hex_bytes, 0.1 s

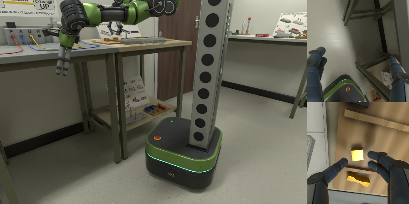R -284 61 1480, 2 100 -1, 87 -2 -50, 41, tips 0 -30 145, 12 28 146, -12 28 147. L -382 152 781, -42 90 15, -35 -31 88, 126, tips 0 75 145, 12 -74 147, -12 -74 147. Base. Camera 974, 0 39 92, 100 -1 0

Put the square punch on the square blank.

8037FF8217FD8047EDAD3800800800800800800800800800800800800800800800000800800800800800800800800800800800800
